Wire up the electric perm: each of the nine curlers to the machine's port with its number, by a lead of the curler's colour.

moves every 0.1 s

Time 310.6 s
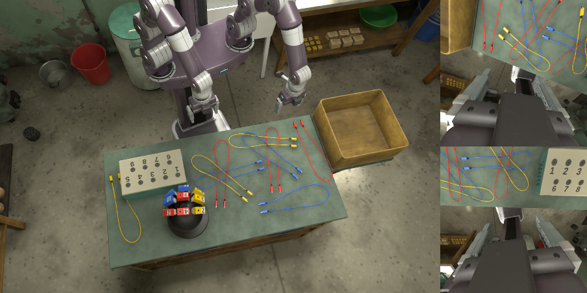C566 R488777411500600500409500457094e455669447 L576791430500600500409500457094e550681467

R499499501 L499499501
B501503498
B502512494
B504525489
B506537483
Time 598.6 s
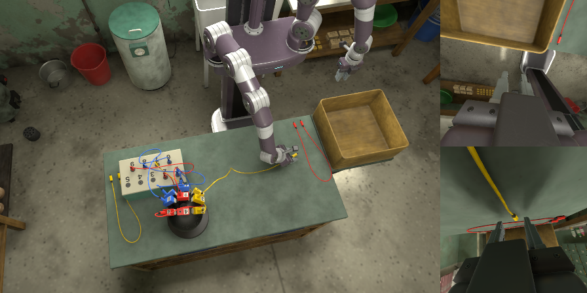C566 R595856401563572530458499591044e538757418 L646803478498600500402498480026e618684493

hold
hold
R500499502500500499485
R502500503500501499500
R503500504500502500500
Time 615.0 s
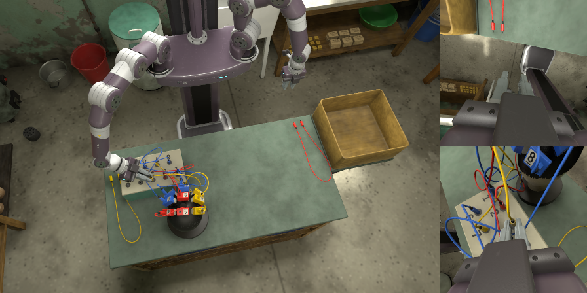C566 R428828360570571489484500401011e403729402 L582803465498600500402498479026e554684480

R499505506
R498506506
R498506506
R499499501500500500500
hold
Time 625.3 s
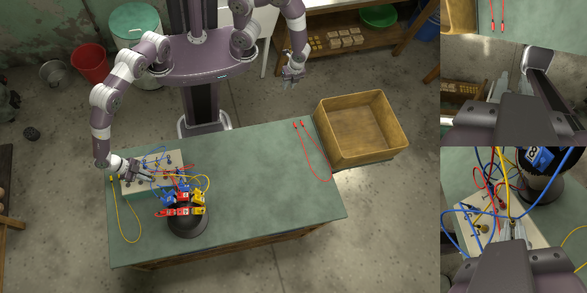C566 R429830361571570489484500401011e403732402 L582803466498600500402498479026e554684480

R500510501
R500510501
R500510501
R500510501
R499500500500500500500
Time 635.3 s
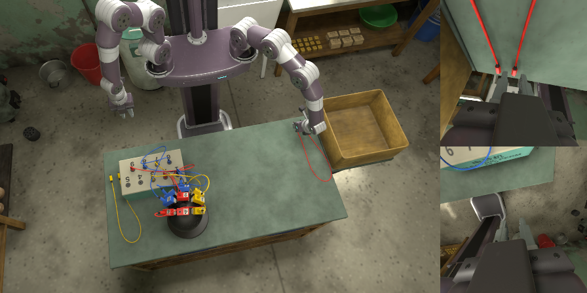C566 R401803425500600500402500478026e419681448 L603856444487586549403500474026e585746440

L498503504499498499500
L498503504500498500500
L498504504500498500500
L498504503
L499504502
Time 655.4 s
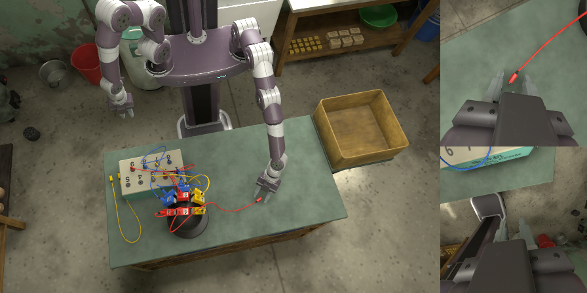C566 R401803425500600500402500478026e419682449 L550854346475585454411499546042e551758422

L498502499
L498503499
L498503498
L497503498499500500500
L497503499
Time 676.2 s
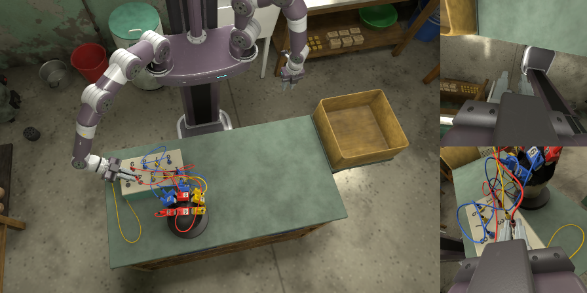C566 R415820358584553486483500401011e393740407 L581803464499600500402499479026e557681478

hold
R501499501
hold
R499493501
R497482502499499499500
R499486503499499498500
R502504502500500497500
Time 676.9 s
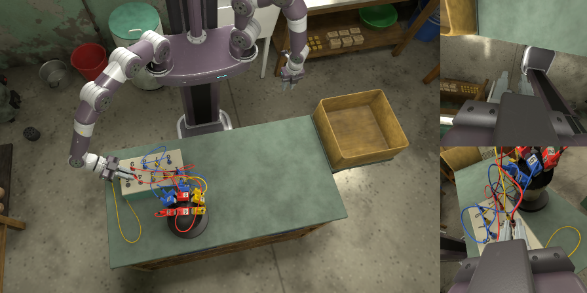C566 R414815358584552486484499401011e393737408 L581803464499600500402499479026e557681478

R504513501
hold
R501501500499500500500
hold
hold
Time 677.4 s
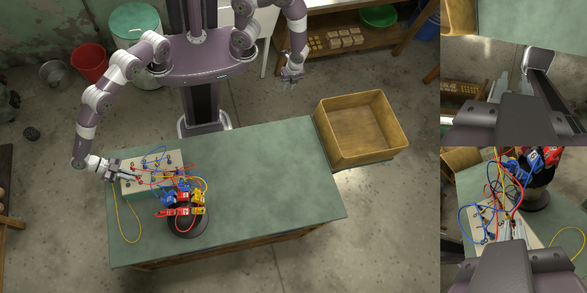C566 R415819358586550486484500401011e393741407 L581803464499600500402499479026e557681478

R500500501
R500503501
R501504501
R501504501501500500500
R501504501
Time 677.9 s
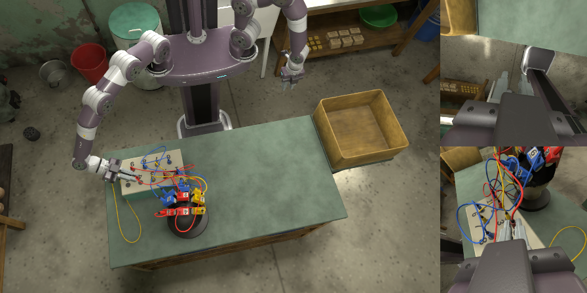C566 R415821358586550486484500401011e393743407 L581803464499600500402499479026e557681478

R501505501
R501505500
R501504500
R501504501
R500505501
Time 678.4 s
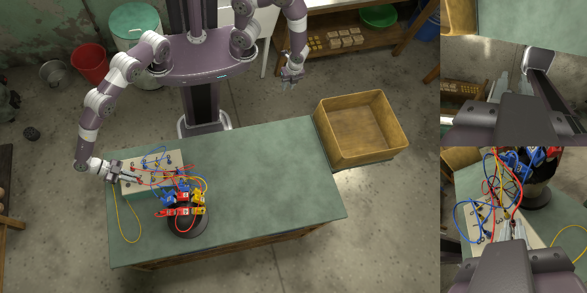C566 R416824358586550486484501401011e393746407 L581803464499600500402499479026e557681478

R500505501e498504498
R500505501
R501504501
R501504501
R500504501
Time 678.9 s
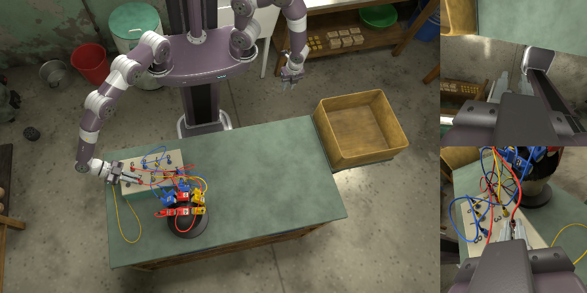C566 R416827358586550486484501401011e393749406 L581803464499600500402499479026e556682478

R500503501
R500503502
R501503501
R501502501
R501503501
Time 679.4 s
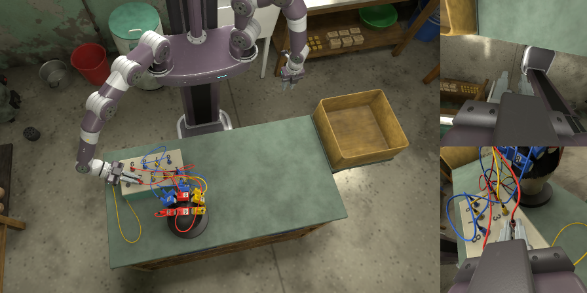C566 R416829358586550486484500401011e392751406 L581803465499600500402499479026e556682478

R501504501
R500504500
R500505500
R500506500
R501507500
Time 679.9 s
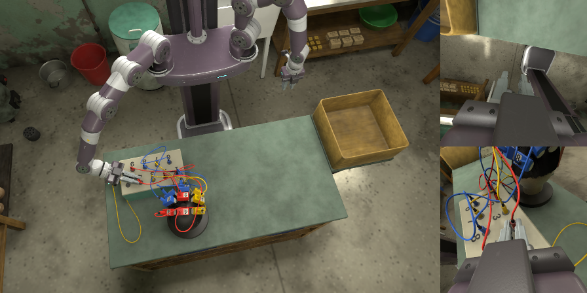C566 R416830358586549486484500401011e392753407 L581803465499600500402499479026e556682478

R501508500
R501508500
R501507500
R501508500
R501509500
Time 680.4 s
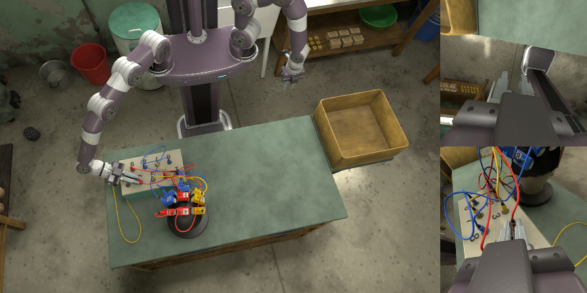C566 R416831358586548486484500401011e392755407 L581803465499600500402499479026e556682478

R501511500
R500501499500500500500
R500501500501500501500
hold
hold
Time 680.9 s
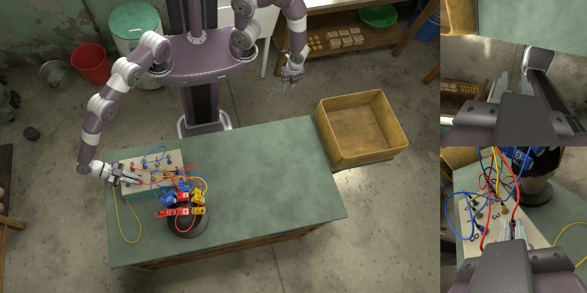C566 R416831358587548487484501401011e392754407 L581803464499600500402499479026e556682478

hold
hold
R500499500500500500500
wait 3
R500499501
hold
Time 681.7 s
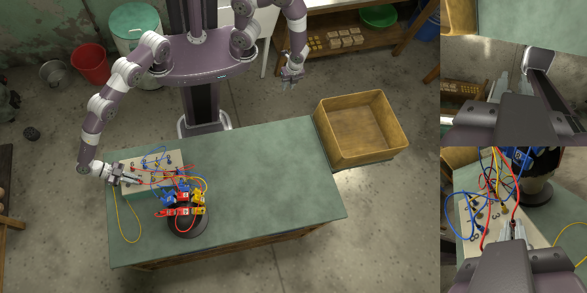C566 R416831358587548487484501401011e392754407 L581803464499600500402499479026e556682478

hold
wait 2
R500499501500500500515
R500500501500500501500
R501500501500500502500
hold
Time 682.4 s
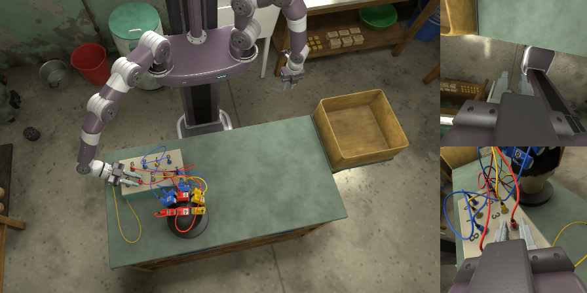C566 R416831358586549487484501401026e393753407 L581803464499600500402499479026e556682478

hold
hold
R497494502500501500500
R493486504500502500500
R490476507499505500500
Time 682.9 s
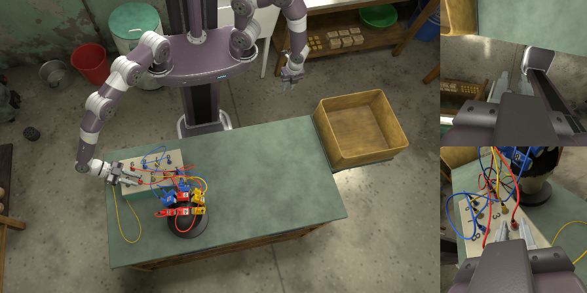C566 R414829358586550485483501402026e392750407 L581803464499600500402499479026e556682478

R489467510497510501500
R491458512494516503500
R493449515491522505500
R495443518490527507500
R498442520491529509500
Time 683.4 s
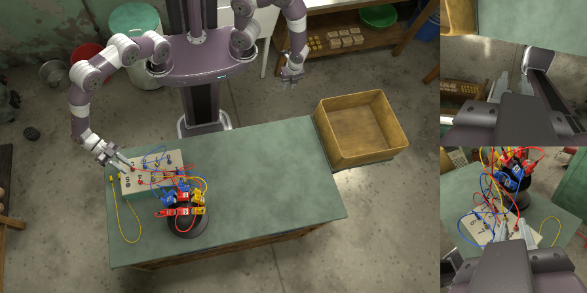C566 R409805364571551451451486414026e390715419 L581803464499600500402500479026e556682478

R501443520492530510500
R502445520494530510500
R503448520497530510500
R506450521501530510500
R508456521506529509500
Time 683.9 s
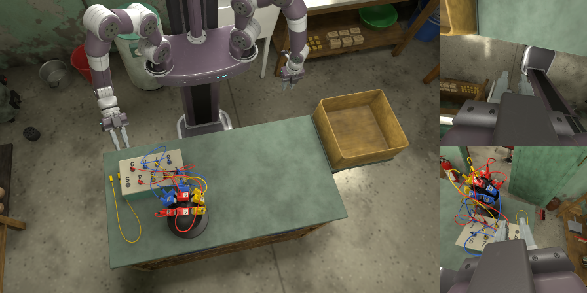C566 R410776374522555419417467455026e414681444 L581803465499600500402500479026e556682478

R508467520511526507500
R508479517516522505500e542475541 Le499500500
R508492513520519502500e525486527
R507503509522516499500e513496512
R507509505520513497500e505503499 Le501500500
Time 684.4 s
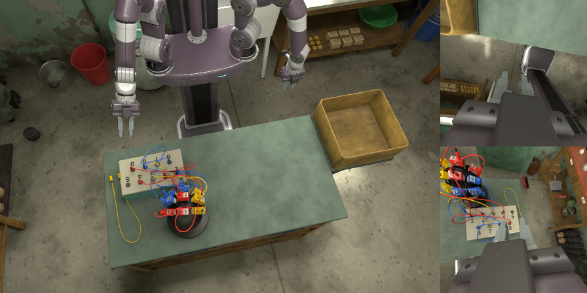C566 R414767383487577438407468480026e434670462 L581803465499600500402499479026e556682478

R506514502519512496500e500502482
R504519500519512495500e496502468
R504526499521513493500e494505457 Le501499499
R503532498522516491500
R502536498522517489500
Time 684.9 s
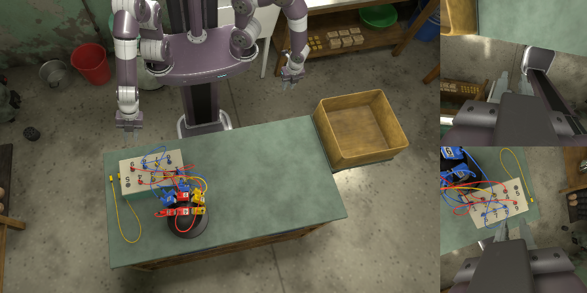C566 R417779383485596476401484496026e432673444 L582803465499600500402499479026e557681478

R502535497519516488500
R501531496514513489500
R499526497508508493500
R499518499503503497500
R499507501
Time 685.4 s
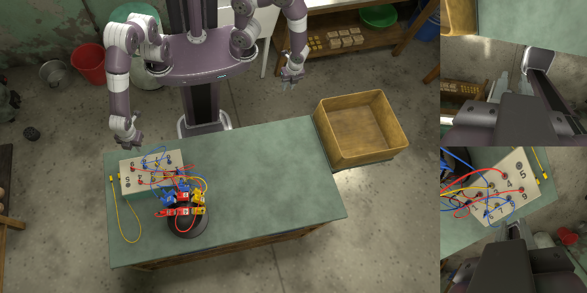C566 R417795381498600501401498513026e427684425 L581803464499600500402499479026e557681478

hold
R500499501
hold
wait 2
R499499500
hold
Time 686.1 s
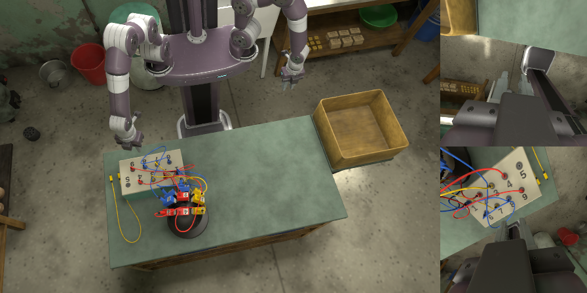C566 R417796381498600501401498513026e427684425 L581803464499600500402499479026e557681478

hold
R499500501
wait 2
R500499501 B499496502
B496487507
B494476513
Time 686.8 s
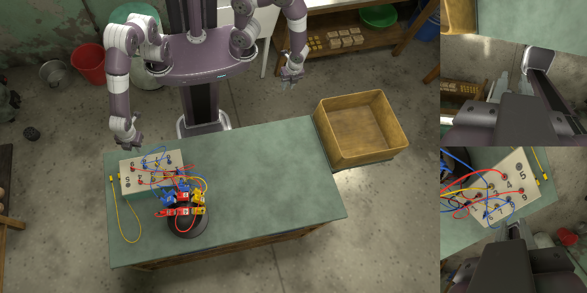C566 R417796380498600501401498512026e425684424 L580803465499600500402499478026e554681479

B491466519
B489458524
B487450528
B486444531
B485439533
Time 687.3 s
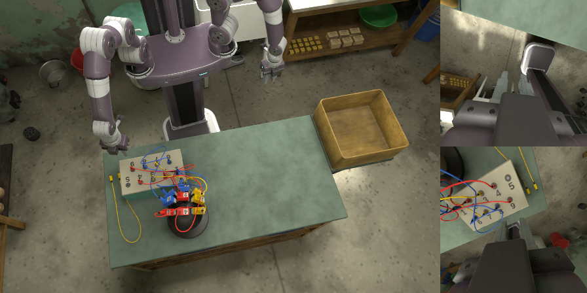C566 R402796376498600500400498503026e407685420 L557803475499600500405499469026e531681486

B485436535
B485434537
B484435537
B484436536
B485439533
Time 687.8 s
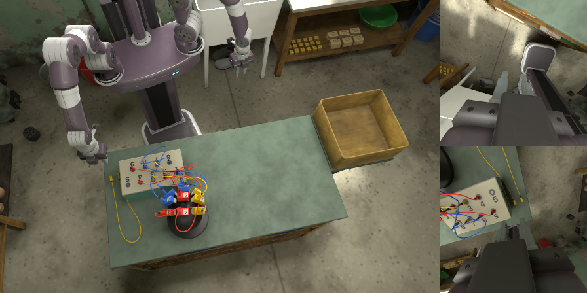C566 R383796365498600500401498489026e382684410 L523803485499600500410499457026e496682493

B487444530
B488451527
B489459523
B491468518
B494477513
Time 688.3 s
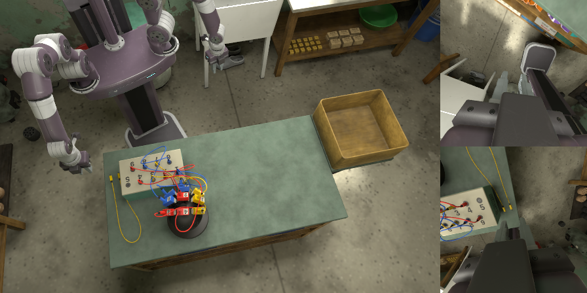C566 R369796356498600500402499480026e365684401 L498802489500600500414500448026e471682494

B497488507
hold
hold
hold
hold
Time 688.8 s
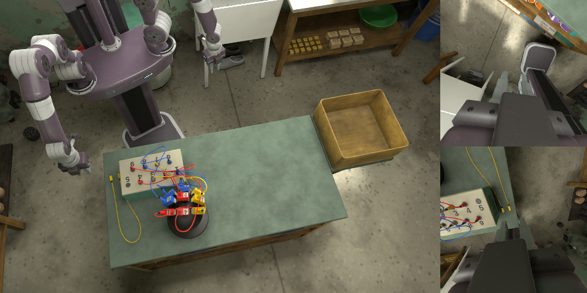C566 R369796356498600500402498479026e364684400 L496803490499600500415499447026e468682494

hold
R497502510502500500518
R497505522505499501500
R498511532509498502500
R499520536512497502500
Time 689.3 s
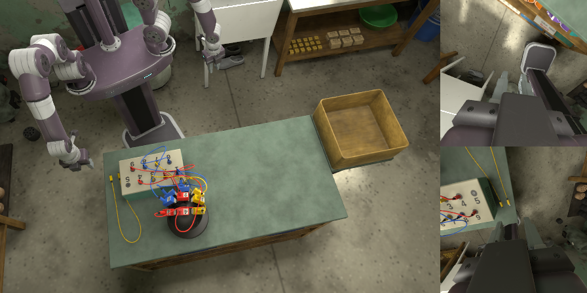C566 R368799363497600507403498477044e364685400 L495803490499600500415499447026e468681494

R501535532516496503500
R504547522519496504500
R506555509518497504500
R507559498515497504500
R508559490512497503500
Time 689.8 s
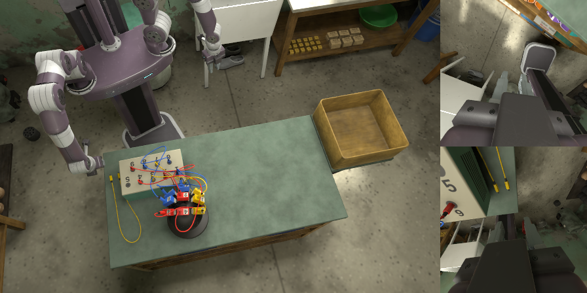C566 R370824373488592537404499471044e371709382 L496803490499600500415499447026e468681494

R507557488509498502500
R505551489506498501500
R503544491503499501500
R501536495
R500527499499500500500
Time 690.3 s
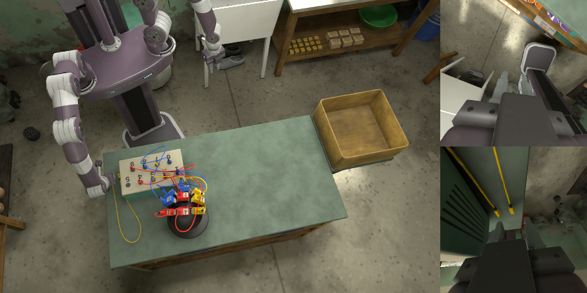C566 R373851368484586548405500468044e374740373 L495803490499600500415499447026e467681494

R500514500
R500504500
hold
R499499500
R499500500500500500482
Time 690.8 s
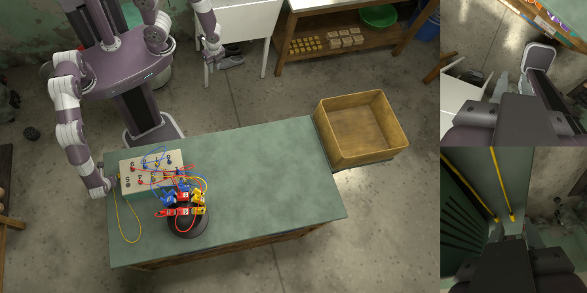C566 R373855368484587547405500468044e374743373 L496803490499600500415499447026e468681494

R500501502
R500503503500501500500
R499504504500502499500
R499504504
R500504504500501500500
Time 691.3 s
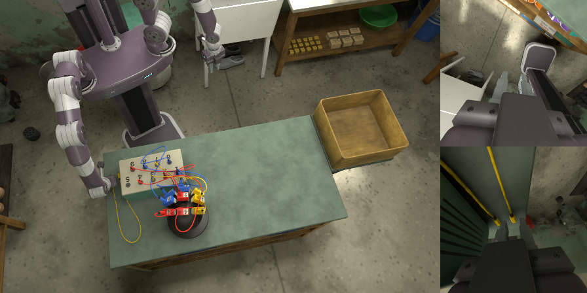C566 R373857369485587548405501470026e374744373 L496803490499600500415499447026e468681494

R500504503
R500504501
R499504500
R499504501
R499504501
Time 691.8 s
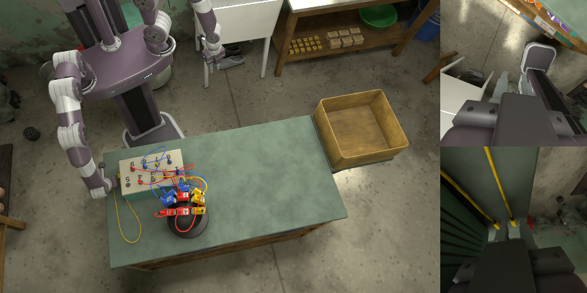C566 R373860370485586548405500470026e374747373 L496803490499600500415499447026e468681494

R500504500
R500504500
R500504501
R500503501
R500499501
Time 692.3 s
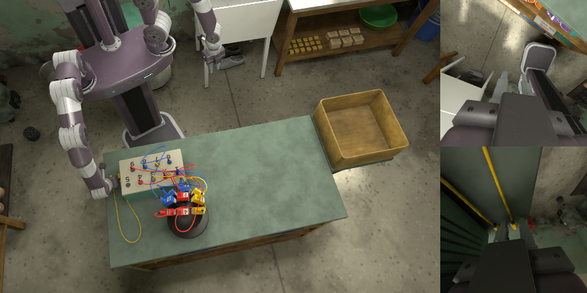C566 R373861370485586548405500470026e374749373 L495803490499600500415499447026e468681494

hold
hold
hold
hold
hold
R499499501500500500474
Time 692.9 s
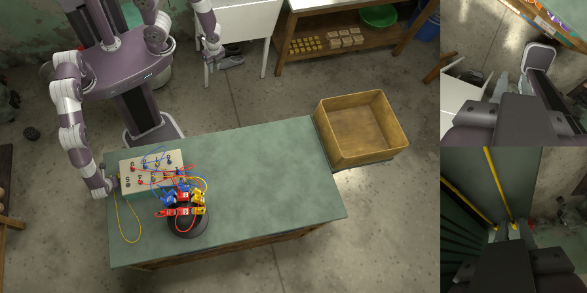C566 R373861370485587548405500470026e374749373 L496803490499600500415499447026e468681494

hold
hold
hold
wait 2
R500488500
R501476500499500500500
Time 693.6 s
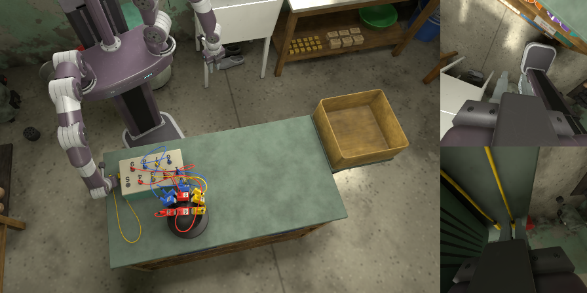C566 R373858369485587547405500470011e374747373 L496803490499600500415499447026e468681494

R502464500496495500500
R503455500492489501500
R504448500487483500500
R505445501483479499500
R506446501481477498500
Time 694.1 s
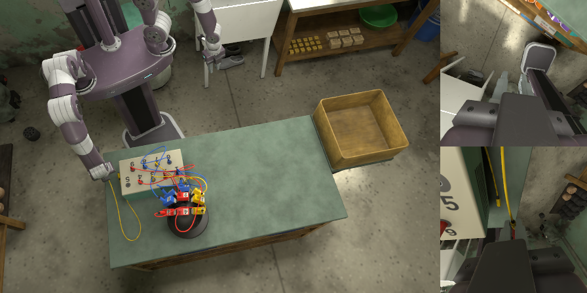C566 R375833369477595521416491446011e379717381 L496803490499600500415499447026e468681494

R507448500481476496500
R508452499482476493500
R508455498482477491500
R509457497482478488500
R511460497483479485500
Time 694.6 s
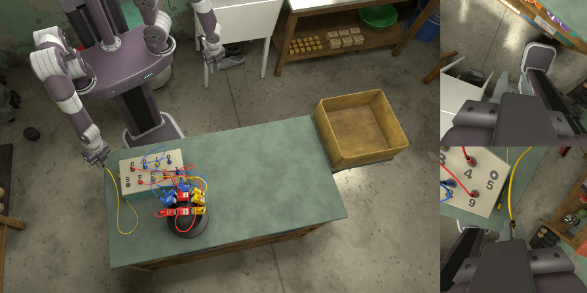C566 R380808368494598479443480421011e374690405 L496803490499600500415499447026e468682494

R512464496484480483500
R513469493486481481500
R515475490488481478500
R516483488491482476500
R516492487495481476500
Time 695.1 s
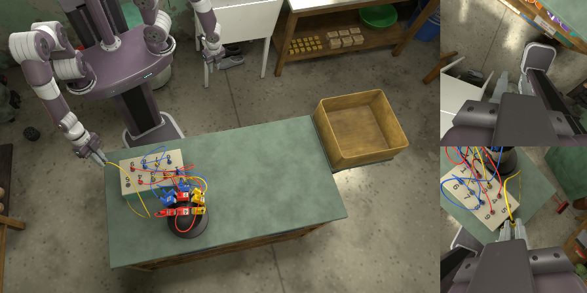C566 R388794363541584465465479409011e362681412 L496803490499600500415499447026e468682494

R516500487498480476500
R516509487501479477500
R515516486503477478500
R513524487505477480500
R512531488507476482500
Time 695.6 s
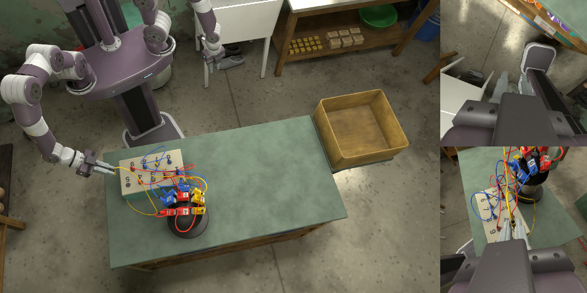C566 R397802357580560496500493400011e352699388 L495803490499600500415499447026e468681494

R510534490508479486500
R509535493507482490500
R508532496503490495500
R506527498500497499500
R504516499
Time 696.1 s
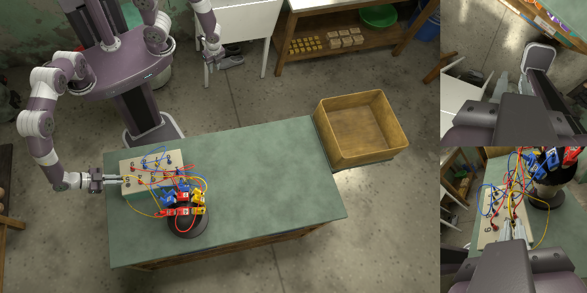C566 R401818355585549519522500403011e352725373 L495803490499600500415499447026e467681494

hold
hold
hold
hold
R500502501
R500504501
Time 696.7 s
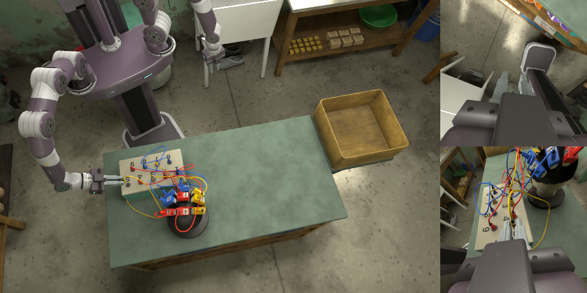C566 R402819354585550518522499402011e353727373 L495803490499600500415499447026e468681494

R500505501
R500505501
R500505501
R501504501500500501500
R501504501
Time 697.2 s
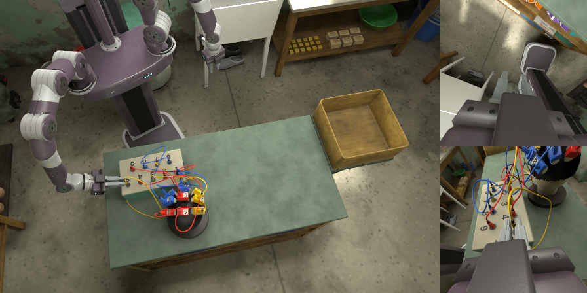C566 R402822354584550519522499402011e353730372 L495803490499600500415499447026e468681494

R500505501
R499505501
R499505501
R500505501500500500500
R500505501
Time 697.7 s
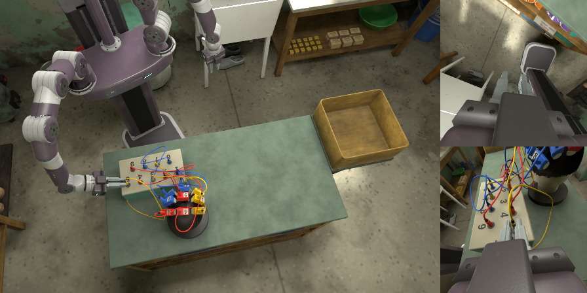C566 R402825354584550519522500402011e353733372 L495803490499600500415499447026e468681494

R500504501
R499504501
R499504501
R500503501
R500503501
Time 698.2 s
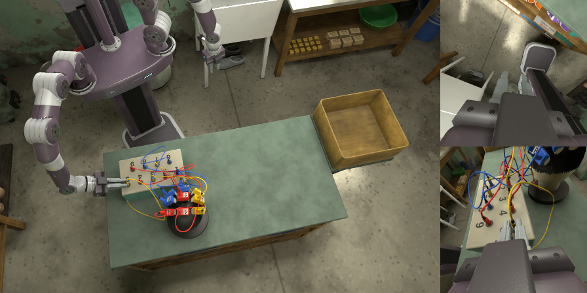C566 R402828354584550519522500402011e353735372 L495803490499600500415499447026e468681494

R500503501
R499504501
R500505501
R500505500
R500506500
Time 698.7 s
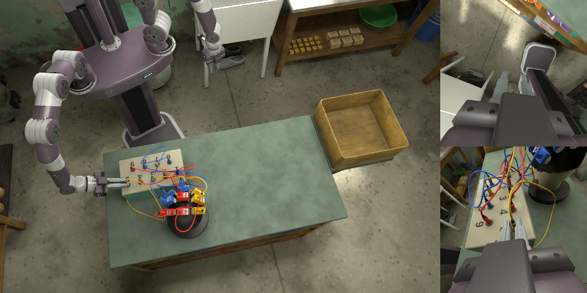C566 R402829355585550519522500402011e353737371 L495803490499600500415499447026e468682494

R500506499
R500507499
R500507499
R500508500
R500508500
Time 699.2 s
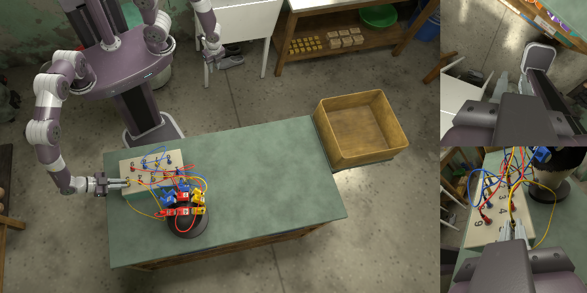C566 R402830355585549519522500402011e353738371 L495803490499600500415499447026e468682494

R500507500
R500509500
R500510500
R500500499500500501500
hold
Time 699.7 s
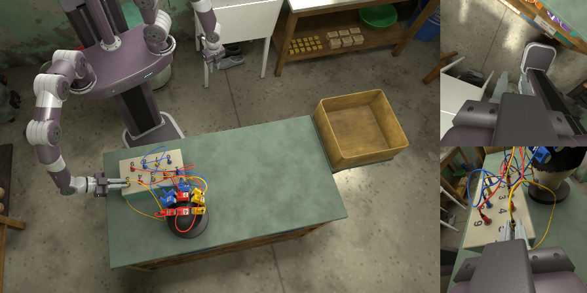C566 R402830355586548519522499402011e353739371 L496803490499600500415499447026e468682494

hold
hold
hold
hold
R500501500500501502500
